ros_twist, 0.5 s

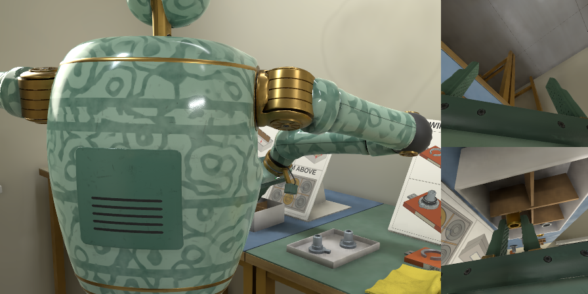R 449 -135 54, 37 49 -79, -81 59 -1, 21. L 452 353 96, 0 -1 -100, -1 100 -1, 110. Base. Camera -986 -300 471, 97 17 -19, 17 -99 0

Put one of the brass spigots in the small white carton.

right_twist: {linear: {x: 0.000, y: 0.000, z: -0.021}, angular: {x: 0.00, y: 0.00, z: 0.00}}
right_gripper: {position: 0.012}
left_twist: {linear: {x: 0.000, y: 0.000, z: 0.000}, angular: {x: 0.00, y: 0.00, z: 0.00}}
left_gripper: {position: 0.110}
cmd_vel: {linear: {x: 0.000, y: 0.000}, angular: {z: 0.000}}
